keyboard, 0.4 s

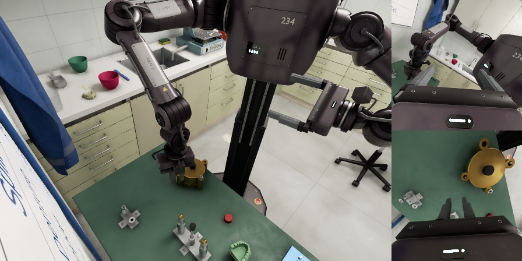R -39 634 460, 0 100 0, 93 0 37, 26. L 232 291 464, -78 7 62, 54 -43 72, 110. Camera 1631, 3 67 74, 100 -4 0

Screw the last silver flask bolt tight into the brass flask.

R> a75 f9 s35 q16
